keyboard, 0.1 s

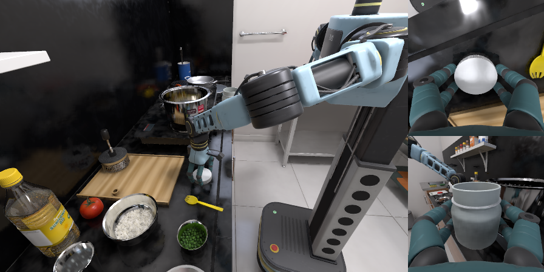R 110 327 809, -72 0 -69, -69 0 72, 71, tips 19 -43 130, 19 45 132, -19 45 131, -19 -43 131. L -35 517 537, 0 100 0, -45 0 -89, 65, tips 19 41 131, 19 -41 131, -19 -40 131, -19 40 131. Base. Camera 535, -3 54 84, 100 5 0

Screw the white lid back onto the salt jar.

R> x15 L> x16 thumb 0 -10 -2 index 0 14 -2 middle 0 13 -2 ring 0 -11 -3
